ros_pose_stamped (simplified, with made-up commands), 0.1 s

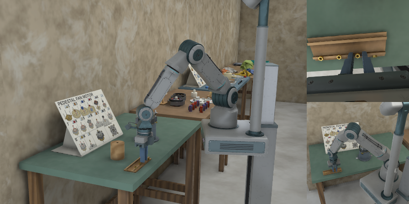R 461 299 846, 1 0 -100, -31 -95 0, 19. Base. Camera 305 1854 1450, 7 -98 -21, -100 -7 1
pose: {position: {x: 0.4605, y: 0.2986, z: 0.8463}, orientation: {x: -0.988, y: 0.156, z: -0.006, w: 0.001}}
gripper: {position: 0.0194}
base: {forward: 0.0000, left: 0.0000, turn_left: 0.000}

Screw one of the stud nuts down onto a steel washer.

pose: {position: {x: 0.4603, y: 0.2986, z: 0.8460}, orientation: {x: -0.987, y: 0.160, z: -0.006, w: 0.001}}
gripper: {position: 0.0084}
